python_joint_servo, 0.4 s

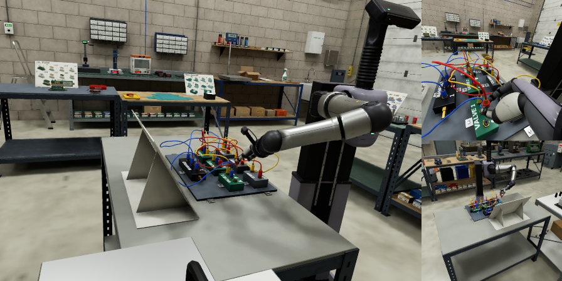R joints 95 -5 -68 119 35 -48 147, 118 -483 136, -35 -60 -72, -87 50 0, 3, tips 13 28 104, 13 50 105, 6 38 53, -8 36 47. Torso joints 830. Base. Camera 1104 -745 503, -95 15 -29, 13 99 8
arm.servo_j([1.661, -0.091, -1.179, 2.078, 0.611, -0.842, 2.557])
arm.gripper.move(0.003)
arm.move_thumb(0.013, 0.028, 0.104)
arm.move_index(0.013, 0.050, 0.105)
arm.move_middle(0.006, 0.038, 0.053)
arm.move_ring(-0.008, 0.036, 0.047)
torso.move(0.830)
base.move(0.000, 0.000, 0.000)

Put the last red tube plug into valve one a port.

arm.servo_j([1.601, -0.089, -1.119, 2.075, 0.655, -0.796, 2.602])
arm.gripper.move(0.000)
arm.move_thumb(0.014, 0.041, 0.099)
arm.move_index(0.015, 0.037, 0.100)
